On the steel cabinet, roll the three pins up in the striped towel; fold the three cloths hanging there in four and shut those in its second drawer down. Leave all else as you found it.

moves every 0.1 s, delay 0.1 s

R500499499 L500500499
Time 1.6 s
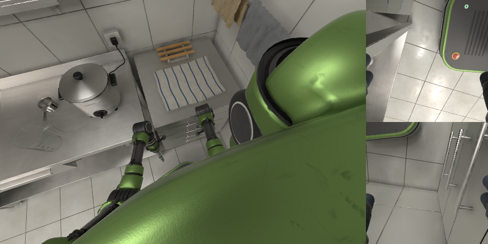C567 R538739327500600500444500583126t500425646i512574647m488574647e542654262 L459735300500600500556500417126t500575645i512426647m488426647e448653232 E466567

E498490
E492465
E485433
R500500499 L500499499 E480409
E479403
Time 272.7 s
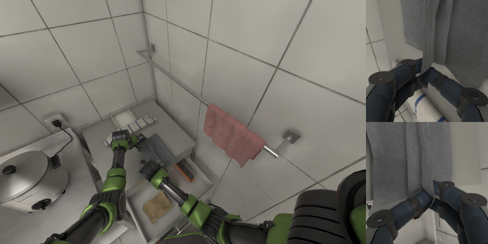C548 R467708351523565572557431544000t500498645i512506648m488504648e533657266 L433708396540562568449576460000t500504646i512495648m488495648e436648281 E492548

hold
R500500496 L498498499
R498500494500499500500 L496498497
R494500491501499500500 L492498494
R491501489501499501500 L489499492
R489501488501498501500 L486499490
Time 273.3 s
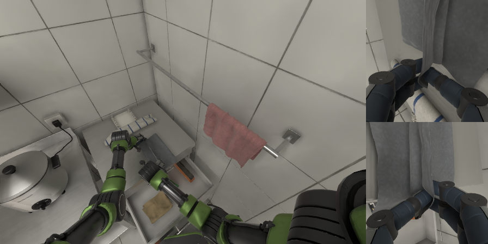C548 R465708350523565573557431544000t500498645i512506648m488504648e532657265 L431708394539562568449576460000t500504646i512495648m488495648e435649279 E492548

R488501488t500516492m500484492 L486499490t500483491i500517492
R491501489501499501500t500508495i500491495m500491494 L489498492t500490494i500510494m500509495
R494500492t500494499i500503498m500504498 L492498495t500504498i500497497m500496498
R498499495501499500500t500485500i500511499m500513499 L496497498t500514500i500487499m500488499
R501497498t500483501i500513499m500514499 L499496501t500516501i500486499m500487499
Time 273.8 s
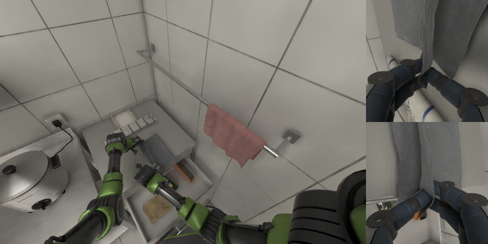C548 R462709346521564574557431544000t500492644i512509647m488508647e532657265 L426708391539562568449576460000t500508644i512492646m488492646e434650277 E492548

R502496500t500486501 L502495501t500514501i500488500m500489500
R503496501t500494501i500505500m500505500 L503495501t500506500i500495500m500495500
R503497501t500499500 L503495501t500501500
R503497500 L503496500
R500496497500500501500 L499496498
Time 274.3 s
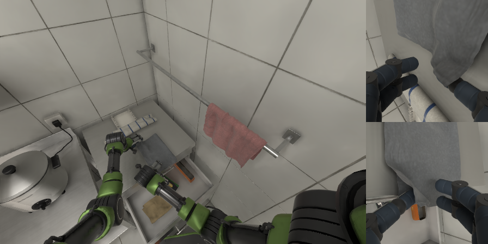C548 R462708347521564574557431544021t500480646i512518646m488518647e532657264 L427707392539562568449576461021t500520645i512481646m488482646e434650277 E492548

R496496494 L495496494
R491496489500499502500 L490496490
R487495485501498503500 L486496487
R485495483501498503500 L483495485
R485494482501498503500 L482495484
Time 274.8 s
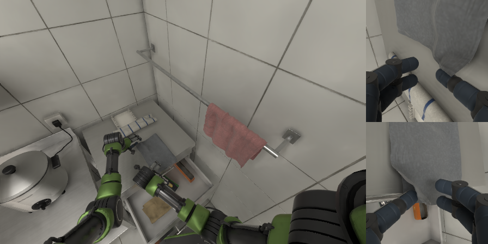C548 R458706343518564575558432545021t500480645i512518646m488519647e532657263 L423706389539562568449576460021t500519645i512481646m488482646e433651274 E492548

R488491481501497504500 L483490482
R493485481501496506500 L485486480500499501500
R500478480501495507500 L487479477500498502500
R505473479501495508500 L489473475501497503500
R506474482502496507500 L491474477501497504500
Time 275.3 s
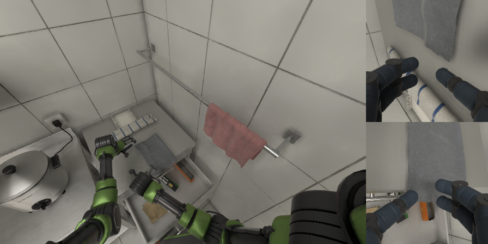C548 R456700335509564576561436547021t500480645i512518646m488519647e537659259 L416700381537562569448576460021t500519645i512481646m488482646e433654267 E492548

R506479485501497506500 L493478481
R504486491501498504500 L496486488500499502500
hold
hold
hold
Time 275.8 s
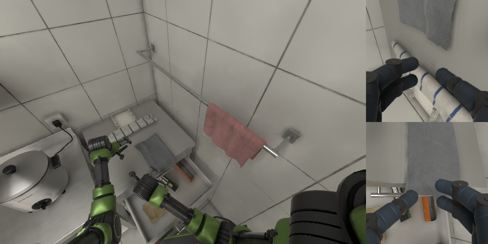C548 R456695332503564577563439548021t500480645i512518646m488519647e541660257 L414695377534563570447574459021t500519645i512481646m488482646e434655264 E492548

hold
hold
hold
hold
L501499500
hold
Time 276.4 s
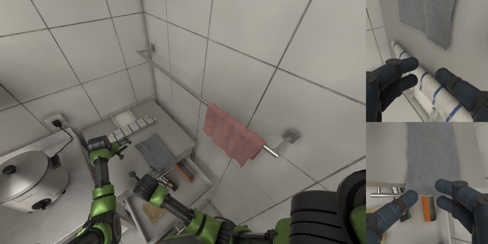C548 R457695332503564577563439548021t500480645i512518646m488519647e541660257 L414695376534563570447574459021t500519645i512481646m488482646e434655264 E492548

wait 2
R505500500501498497500t500496500i500504500m500504500 L503498496500498497500t500505500i500496500m500495500
R509502501502497493500t500487500i500513500m500512500 L504498493500497494500t500513500i500487500m500487500
R515503503503495487500t500479500i500521500m500520500 L507498489500494489500t500521500i500479500m500479500
R519504504504494483500t500482500i500519500m500518500 L509497485500492485500t500518500i500482500m500482500
R522504505504492480500i500512500 L511497482500491483500
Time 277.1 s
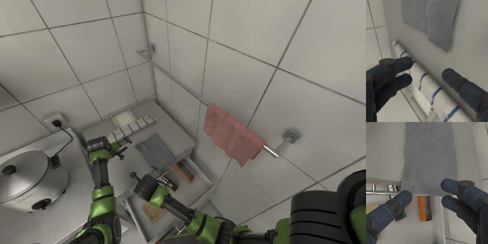C548 R459695333506562579555433549049t500466646i512532647m488532647e541660256 L415694375536560571454578457049t500534646i512468647m488468647e434656261 E492548

R523503505504492479500 L513496481500491481500
R524503506504491478500 L514495481500491481500
R523502506503491478500 L515494481500491480500
R522502506502490478500 L517493481500491480500
R521501505502490479500 L518493480500491480500
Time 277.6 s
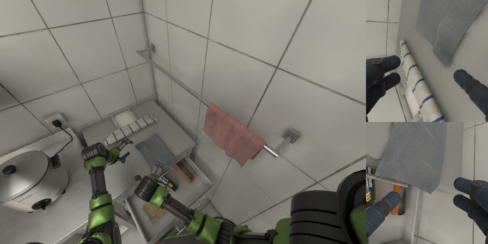C548 R468697336513555583527418550064t500459646i512540647m488540647e541660257 L420693368540550576482586453064t500542646i512460647m488460646e436658254 E492548

R521501505501490479500 L519492480500491480500
R520501505501489479500 L519492479499491480500
R519501505500489479500 L521493477498491480500
R517502505499488480500 L521494476498491481500
R515503505497487481500 L521497474496491481500
